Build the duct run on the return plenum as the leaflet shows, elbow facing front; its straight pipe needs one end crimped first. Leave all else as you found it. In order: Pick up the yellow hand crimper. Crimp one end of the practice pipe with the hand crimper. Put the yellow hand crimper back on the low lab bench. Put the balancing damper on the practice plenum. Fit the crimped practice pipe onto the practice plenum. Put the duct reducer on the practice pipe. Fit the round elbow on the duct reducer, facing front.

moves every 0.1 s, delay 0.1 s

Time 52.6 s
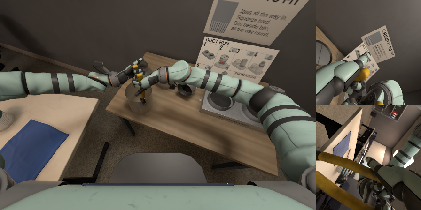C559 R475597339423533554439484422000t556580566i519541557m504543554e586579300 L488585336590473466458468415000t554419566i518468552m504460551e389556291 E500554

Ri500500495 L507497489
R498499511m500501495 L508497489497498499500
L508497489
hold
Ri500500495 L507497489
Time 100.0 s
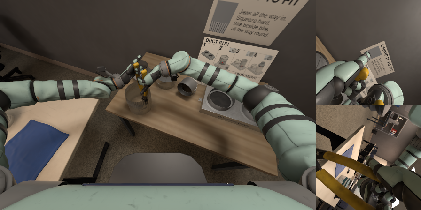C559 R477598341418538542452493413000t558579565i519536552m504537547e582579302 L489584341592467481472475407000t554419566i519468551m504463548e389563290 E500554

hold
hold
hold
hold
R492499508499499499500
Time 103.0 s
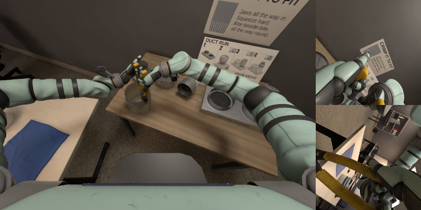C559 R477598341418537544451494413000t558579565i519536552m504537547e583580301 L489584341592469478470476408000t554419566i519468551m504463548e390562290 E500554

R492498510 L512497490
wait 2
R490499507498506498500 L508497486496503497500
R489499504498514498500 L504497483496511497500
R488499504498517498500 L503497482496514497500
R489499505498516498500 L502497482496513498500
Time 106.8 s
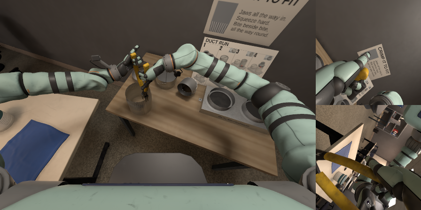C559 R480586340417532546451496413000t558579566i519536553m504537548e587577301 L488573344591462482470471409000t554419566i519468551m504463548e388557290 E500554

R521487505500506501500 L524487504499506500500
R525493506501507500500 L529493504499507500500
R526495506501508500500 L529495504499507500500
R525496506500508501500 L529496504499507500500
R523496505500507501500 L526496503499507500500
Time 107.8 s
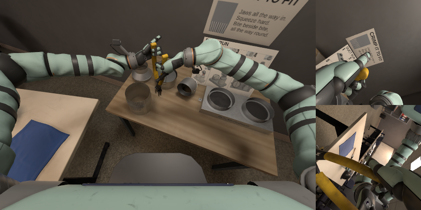C559 R497581345427532560436496424000t558579566i519536553m504537548e602572295 L506568348586461466454471416000t554419566i519468551m504464548e404552302 E500554

Ri500501505m501501506 L501498498
Ri500511524m501506527
Ri500524532m500530544
Rt497501501i501532528m499531537
Ri501523513m499526519 L500498498499500500500
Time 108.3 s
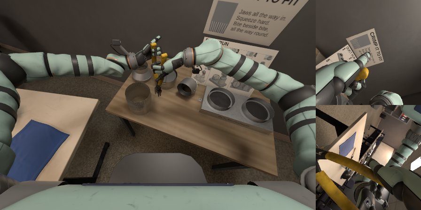C559 R497580345427532560436496424000t555580567i519550580m504548583e602572295 L506568348586461466454471416000t554419566i519468551m504464548e404552302 E500554

Rt498500501i501512504m500514505
R499498499m500507501
R500497497 L501497498
R507494489t499500500
R515491481
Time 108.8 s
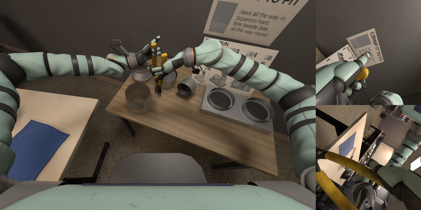C559 R497580344427532560436496424000t554580567i520567588m504570593e602572295 L506568348586461466454471416000t554419566i519468551m504464548e404552302 E500554

R520489478
R522488479t501500500
R522489480
R520490482
R511493489
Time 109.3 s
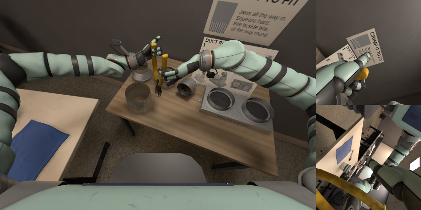C559 R509575334427532561435496424000t554580567i520567588m504570593e613568286 L506567348586461466454471416000t554419566i519468551m504464548e403552303 E500554

R503497495
hold
hold
R499498499
hold
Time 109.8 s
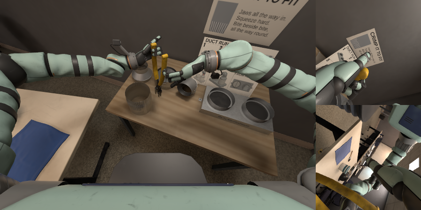C559 R511574332427532560436496424000t554580567i520567588m504570593e616567283 L506568348586461466454471416000t554419566i519468551m504464548e404552302 E500554

Rt502498501i500501502
Rt510483511i499505509m500503503
Rt506456527i498513515m500507507
Rt483433535i498515513m500512509
Rt453426526i499512507m500516509
Rt457448512
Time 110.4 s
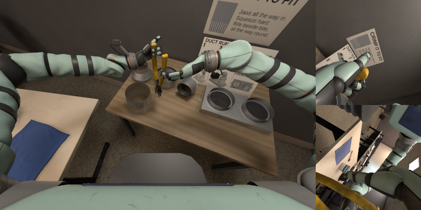C559 R511574332427532560436496424039t554531599i518583604m504581602e616567283 L506568348586461466454471416000t554419566i519468551m504464548e404552302 E500554

Rt469471500i500504500
Rt488488497
Rt493495498
R504498500493500500500t497507501i500493501m500494500
R512497502481501499500t498514501i500488501m500489500
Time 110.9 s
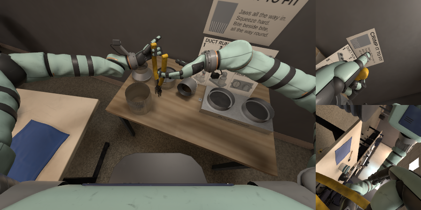C559 R511574332427533560436495424081t514490603i518588605m504590605e616567283 L506568348586461466454471416000t554419566i519468551m504464548e404552303 E500554

R517496503473502499500t499515501i500489500m500489500
R518495504470502499500t500511500m500489500
R517496505470502499500t500510500i500493499m500488500
R516496504470503499500t500505500i500489500m500488500
R515497504470503499500t500505500i500490500m500490500
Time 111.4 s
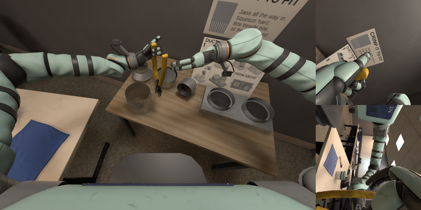C559 R520574334429560538433459438050t513509605i518572605m504572606e617562283 L506568348586461467454471416000t554419566i519468551m504464548e403552302 E500554

R513497505471504498500t500504500i500495500
R512497505471505498500i500497500
R511497505471505498500t500499500i500499500
R509498505471506497500t500507499i500494499m500497499
R506498504471507497500t500502500i500499500m500499500
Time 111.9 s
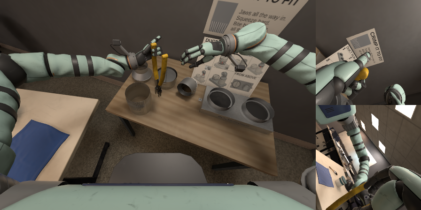C559 R527573337433574504427436475039t513513605i518564605m504564606e617558285 L506568348586461467454471416000t554419566i519468551m504464548e403552302 E500554

R504498504471507498500t500506499i500497499m500498499
R503499505471507498500t500499500i500502500m500501500
R501499505472508498500i500502500
R499498505472509498500
R498499504472510499500
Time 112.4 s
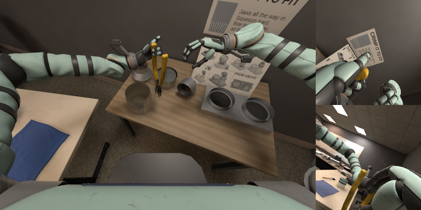C559 R529573339435570472424438522034t513516604i518563605m504563605e615555287 L506568348586461467454471416000t554419566i519468551m504464548e403552302 E500554

R496500504473511499500
R494500504473511499500
R493499504473512500500
R491500504473513501500
R489500503473513502500
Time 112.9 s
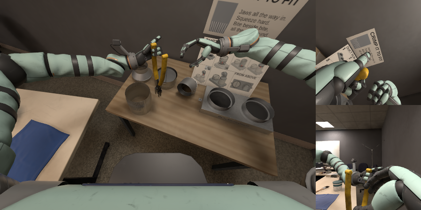C559 R527573341427551454433463564035t513515604i518563605m504563605e615554288 L506568348586461466454471416000t554419566i519468551m504464548e403552302 E500554

R489500503473513502500
R489500503474514502500
R491499502480511501500
R496499500490505500500
hold
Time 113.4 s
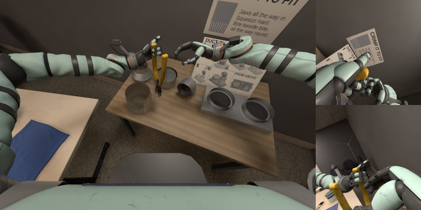C559 R521573344416527454451495587035t513515604i518563605m504563605e615552288 L506567348586461466454471416000t554419566i519468551m504464548e404552302 E500554

R499498498
hold
R492501494501500500500
R478506487
R471507484501501500500
R475506486e492503508
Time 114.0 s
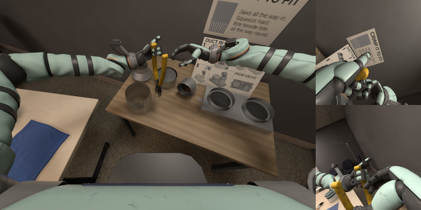C559 R517575341416527454451495587035t513515604i518563605m504563605e614552289 L506568348586461466454471416000t554419566i519468551m504464548e403552302 E500554

R481504489e493497508
R484503490e493499507
R488502492
hold
hold
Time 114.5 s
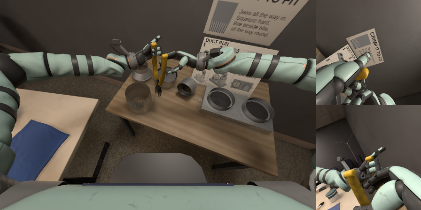C559 R506578336415528455452495587035t513515604i518563605m504563605e611553292 L506567348586461466454471416000t554419566i519468551m504464548e404552302 E500554

hold
Rt500505500i500496500m500495500
hold
Rt500505500i500496500
Rt500504500i500496500m500495500
Rt500504500i500496500
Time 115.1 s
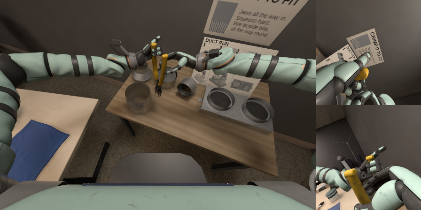C559 R506578336415528455452495587027t513520604i518560605m504559605e611553292 L506568348586461466454471416000t554419566i519468551m504464548e404552302 E500554

Rt500504500i500496500m500495500
Rt500504500i500496500m500495500
Rt500504500i500496500m500495500
Rt500504500i500496500m500495500
Rt500504500i500496500m500495500
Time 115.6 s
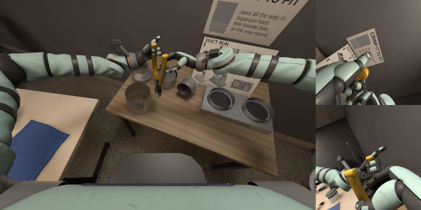C559 R506578336415528455452495587015t513525604i518554605m504552605e611553292 L506567348586461466454471416000t554419566i519468551m504464548e404552302 E500554

Rt500499500i500496500m500495500
Ri500496500m499500500
Ri500495500m500501499
Rt500508498i500497499m500497499
Rt502523491i499488494m501491496
Rt504535483i498479489m501487494
Rt505537480i498476487m501486493
